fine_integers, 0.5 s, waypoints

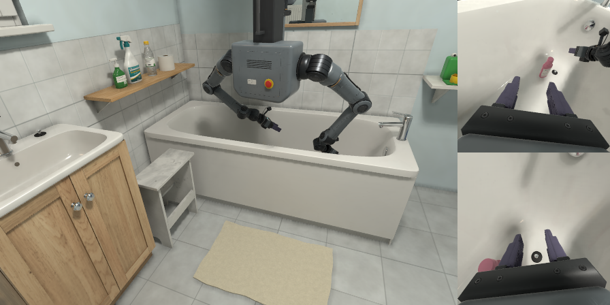R 406 -337 389, 63 -49 -60, -61 -79 0, 45. L 334 82 535, 58 -59 -57, -71 -70 0, 56. Base. Camera -1205 -614 1309, 70 52 -50, 57 -82 -5
40590,-33700,38878,24376,-8370,12203,4503,33409,8181,53503,23074,-9718,12119,5592,0,0,0

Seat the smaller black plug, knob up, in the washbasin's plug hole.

40563,-33745,50659,24372,-8371,12204,4503,33412,8135,65307,23071,-9715,12117,5592,-3,5,1
